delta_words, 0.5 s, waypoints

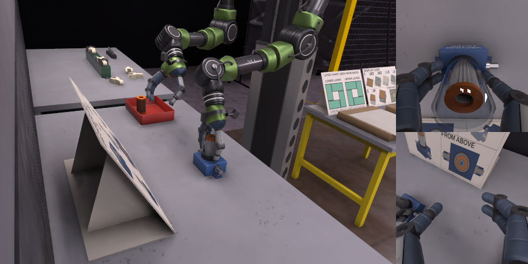R -96 349 966, -30 74 -60, -90 0 44, 65, tips 0 -42 146, 12 41 147, -12 41 147. L 73 460 834, -1 100 1, 38 2 -93, 62, tips 0 40 145, 12 -39 147, -12 -39 147. Base. Camera 523, 3 43 90, 100 -7 0

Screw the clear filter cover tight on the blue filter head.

R right 0 open 1t500500500i500500500m500500500 L left 1 up 2 near 1 ccw 72 tipright 1 open 1t500500500i500500500m500500500 B500500500
